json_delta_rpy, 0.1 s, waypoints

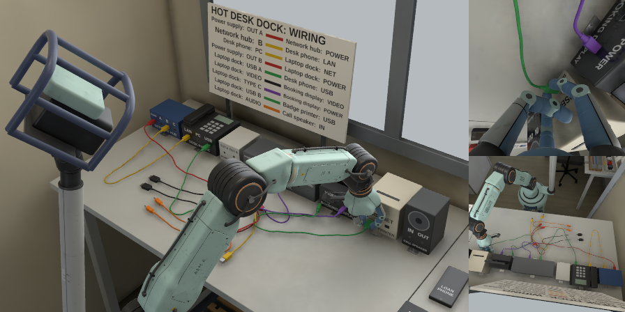R 617 -166 46, 23 -1 -97, 97 -1 23, 25, tips 0 28 102, 9 7 147, -18 10 148. Base. Camera -501 -759 1179, 59 56 -58, 65 -76 -7

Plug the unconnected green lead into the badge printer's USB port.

{"arm": {"position": {"x": -3.2, "y": -0.1, "z": 0.1}, "rotation": {"roll": -0.1, "pitch": -0.6, "yaw": 0.0}, "grip": 0.06, "thumb": {"thumb_x": 0.0, "thumb_y": -0.1, "thumb_z": 0.1}, "index": {"index_x": -15.9, "index_y": 0.7, "index_z": -6.9}, "middle": {"middle_x": 16.3, "middle_y": -2.3, "middle_z": -6.4}}, "base": {"forward": 0.0, "left": -0.3, "turn_left": 0.0}}
